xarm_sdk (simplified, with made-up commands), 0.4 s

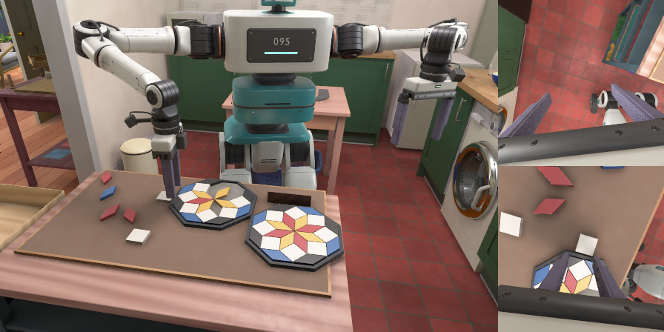R 379 -319 51, 0 1 -100, -99 15 0, 51. L 350 360 166, 0 -1 -100, 20 -98 1, 128. Base. Camera 1180 -199 545, -88 9 -48, 10 100 1
right.set_servo_cartesian([379.3, -319.3, 51.5, -179.8, 0.5, -98.4])
right.set_gripper_position(337)
left.set_servo_cartesian([349.9, 359.7, 166.5, 179.7, 0.0, 11.5])
left.set_gripper_position(850)
base.move(0.0, 0.0, 0.0)

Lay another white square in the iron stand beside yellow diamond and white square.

right.set_servo_cartesian([366.5, -350.2, 43.2, -180.2, -0.1, -106.2])
left.set_servo_cartesian([350.2, 359.8, 166.4, 179.8, 0.0, 11.5])
base.move(-0.1, 0.1, 0.0)
